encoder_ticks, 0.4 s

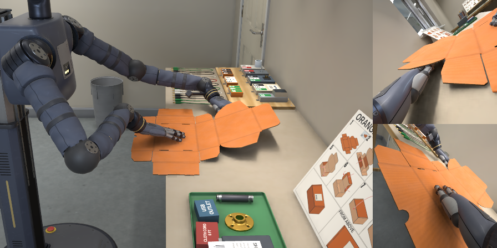R joints 41 35 -78 121 10 -64 55, 431 -14 803, 14 8 -99, 84 53 16, 36, tips 56 104 75, 26 149 90, 4 160 92, -18 150 90, -40 123 86. L joints 50 24 -35 38 106 -56 -83, 705 207 810, 25 -37 -90, -49 75 -44, 29, tips 56 -104 75, 26 -141 100, 5 -153 102, -18 -145 97, -40 -123 85. Torso joints 683. Base. Camera 524 -1392 1505, 1 92 -40, 100 0 3
2513,2450,1156,3422,2167,1320,2675,36,56,104,75,26,149,90,4,160,92,-18,150,90,-40,123,86,2620,2325,1653,2482,3249,1406,1102,29,56,-104,75,26,-141,100,5,-153,102,-18,-145,97,-40,-123,85,683,0,0,2048

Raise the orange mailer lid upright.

2523,2442,1149,3403,2215,1302,2662,21,56,104,75,28,141,97,3,148,108,-17,143,100,-40,123,84,2629,2318,1643,2491,3236,1407,1119,30,54,-106,74,27,-146,91,5,-153,103,-17,-144,98,-40,-123,84,683,0,0,2048
